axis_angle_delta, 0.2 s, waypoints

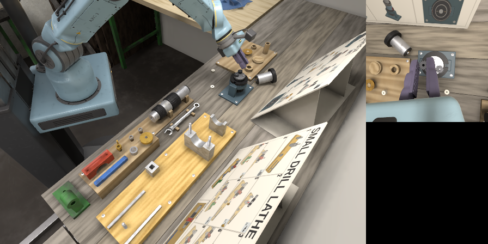R 639 -172 127, 49 -48 -73, -71 -70 -1, 14. Base. Camera 254 -739 636, 17 60 -78, 95 -30 -2

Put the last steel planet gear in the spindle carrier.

position: -1.3 -0.8 -0.8; rotation: -0.02 -0.16 -0.99 2.0; gripper: 1.0
base: 0.0 0.0 0.0
